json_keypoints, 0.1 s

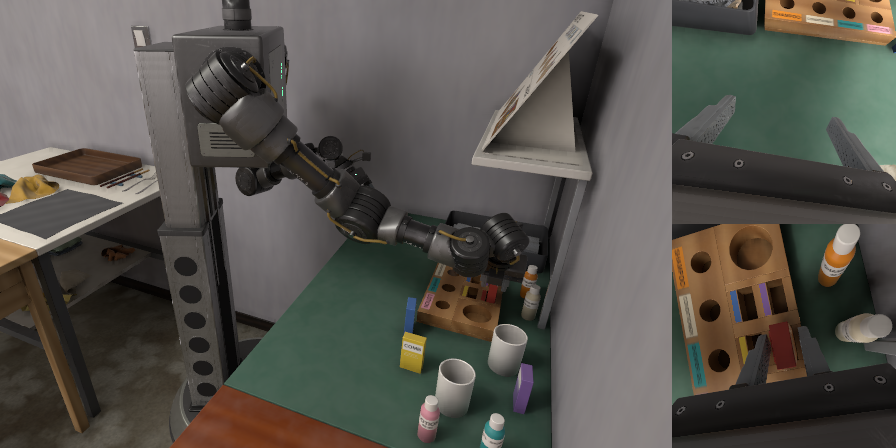R 660 -208 70, 20 46 -86, 92 -39 0, 34. L 374 87 123, 55 -35 -75, -53 -85 0, 110. Base. Camera 287 -1082 668, -1 89 -45, 100 1 1
{"right": {"points": [636.5, -263.7, 173.8, 635.4, -197.8, 70.0, 685.4, -218.9, 70.2]}, "left": {"points": [307.2, 129.5, 213.7, 339.2, 32.3, 123.3, 408.3, 142.4, 122.9]}, "base": [0.0, 0.0, 0.000]}

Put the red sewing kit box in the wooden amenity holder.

{"right": {"points": [636.2, -263.8, 174.3, 634.0, -197.6, 70.3, 686.2, -219.6, 70.6]}, "left": {"points": [307.1, 129.4, 213.7, 339.1, 32.3, 123.4, 408.2, 142.4, 122.9]}}
